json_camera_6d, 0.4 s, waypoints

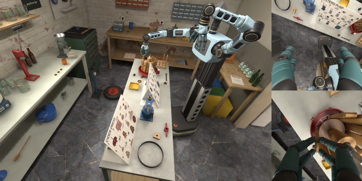R 104 -441 1698, -6 75 66, 81 42 -41, 7, tips 19 -10 131, 19 13 131, -19 11 131, -19 -12 131. L 437 -332 985, -5 75 66, -20 -65 73, 112, tips 19 66 131, 19 -66 131, -19 -66 131, -19 66 131. Base. Camera 1022, 6 -75 -66
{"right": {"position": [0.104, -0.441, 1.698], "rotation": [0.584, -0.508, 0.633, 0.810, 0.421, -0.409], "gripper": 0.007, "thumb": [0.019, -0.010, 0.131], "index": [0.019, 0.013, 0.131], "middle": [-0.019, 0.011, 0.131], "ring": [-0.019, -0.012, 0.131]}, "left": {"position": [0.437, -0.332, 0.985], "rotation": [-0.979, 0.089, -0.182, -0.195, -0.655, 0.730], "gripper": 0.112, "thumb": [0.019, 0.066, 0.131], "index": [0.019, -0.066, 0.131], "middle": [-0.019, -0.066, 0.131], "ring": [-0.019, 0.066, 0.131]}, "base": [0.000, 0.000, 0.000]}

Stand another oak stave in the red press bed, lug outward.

{"right": {"position": [0.104, -0.432, 1.705], "rotation": [0.584, -0.506, 0.635, 0.809, 0.427, -0.404], "gripper": 0.000, "thumb": [0.019, -0.004, 0.129], "index": [0.019, 0.004, 0.127], "middle": [-0.019, 0.003, 0.128], "ring": [-0.019, -0.003, 0.128]}, "left": {"position": [0.437, -0.332, 0.985], "rotation": [-0.979, 0.089, -0.182, -0.195, -0.656, 0.729], "gripper": 0.112, "thumb": [0.019, 0.066, 0.131], "index": [0.019, -0.066, 0.131], "middle": [-0.019, -0.066, 0.131], "ring": [-0.019, 0.066, 0.131]}, "base": [0.000, 0.000, 0.000]}
